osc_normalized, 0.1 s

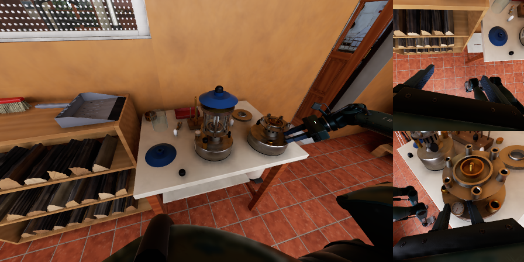R 438 -519 95, 36 62 -70, 86 -50 0, 39. L 320 379 292, 41 -11 -91, -26 -97 0, 110. Base. Camera 112 -20 490, 75 -18 -64, -23 -97 0

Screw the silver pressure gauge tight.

[-0.004, -0.003, 0.001, 0.003, -0.001, 0.084, 0.30, 0.000, 0.000, 0.000, 0.000, 0.000, 0.000, -1.00, 0.000, 0.000, 0.000]
